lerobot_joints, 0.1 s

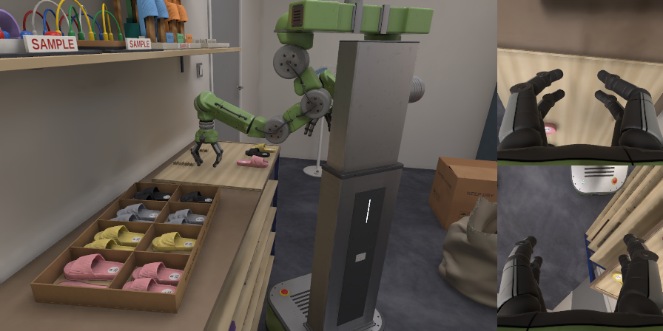R joints -9 -54 89 82 105 165 23, 355 -155 163, 0 0 -100, 0 100 0, 126, tips 18 -74 147, 18 74 147, -18 74 147, -18 -74 147. L joints 49 -35 74 73 121 146 -49, 300 450 100, -1 0 -100, 52 85 0, 51, tips 18 33 146, 18 -34 146, -18 -33 146, -18 33 146. Torso joints 761. Base. Camera -937 809 575, 85 -38 -36, -40 -92 1
{"right_j1.pos": -8.7, "right_j2.pos": -53.6, "right_j3.pos": 89.4, "right_j4.pos": 82.5, "right_j5.pos": 104.7, "right_j6.pos": 165.0, "right_j7.pos": 23.4, "right_grip.pos": 100, "right_thumb_x.pos": 18.4, "right_thumb_y.pos": -73.8, "right_thumb_z.pos": 146.7, "right_index_x.pos": 18.4, "right_index_y.pos": 73.7, "right_index_z.pos": 146.7, "right_middle_x.pos": -18.4, "right_middle_y.pos": 73.7, "right_middle_z.pos": 146.7, "right_ring_x.pos": -18.4, "right_ring_y.pos": -73.7, "right_ring_z.pos": 146.7, "left_j1.pos": 48.6, "left_j2.pos": -35.0, "left_j3.pos": 74.0, "left_j4.pos": 72.9, "left_j5.pos": 120.7, "left_j6.pos": 146.4, "left_j7.pos": -49.1, "left_grip.pos": 40, "left_thumb_x.pos": 18.5, "left_thumb_y.pos": 33.2, "left_thumb_z.pos": 145.9, "left_index_x.pos": 18.4, "left_index_y.pos": -33.5, "left_index_z.pos": 146.2, "left_middle_x.pos": -18.4, "left_middle_y.pos": -33.4, "left_middle_z.pos": 146.4, "left_ring_x.pos": -18.4, "left_ring_y.pos": 33.4, "left_ring_z.pos": 146.4, "t1.pos": 760.7, "forward.pos": 0.0, "left.pos": 0.0, "turn_left.pos": 0.0}

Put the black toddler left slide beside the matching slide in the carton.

{"right_j1.pos": -8.7, "right_j2.pos": -53.6, "right_j3.pos": 89.4, "right_j4.pos": 82.5, "right_j5.pos": 104.8, "right_j6.pos": 165.0, "right_j7.pos": 23.4, "right_grip.pos": 100, "right_thumb_x.pos": 18.4, "right_thumb_y.pos": -73.8, "right_thumb_z.pos": 146.7, "right_index_x.pos": 18.4, "right_index_y.pos": 73.6, "right_index_z.pos": 146.7, "right_middle_x.pos": -18.4, "right_middle_y.pos": 73.6, "right_middle_z.pos": 146.7, "right_ring_x.pos": -18.4, "right_ring_y.pos": -73.6, "right_ring_z.pos": 146.7, "left_j1.pos": 37.7, "left_j2.pos": -32.4, "left_j3.pos": 71.6, "left_j4.pos": 73.6, "left_j5.pos": 119.7, "left_j6.pos": 148.2, "left_j7.pos": -40.4, "left_grip.pos": 41, "left_thumb_x.pos": 18.5, "left_thumb_y.pos": 32.7, "left_thumb_z.pos": 146.0, "left_index_x.pos": 18.4, "left_index_y.pos": -33.0, "left_index_z.pos": 146.2, "left_middle_x.pos": -18.4, "left_middle_y.pos": -33.7, "left_middle_z.pos": 146.4, "left_ring_x.pos": -18.4, "left_ring_y.pos": 33.8, "left_ring_z.pos": 146.4, "t1.pos": 760.7, "forward.pos": 0.0, "left.pos": 0.0, "turn_left.pos": 0.0}
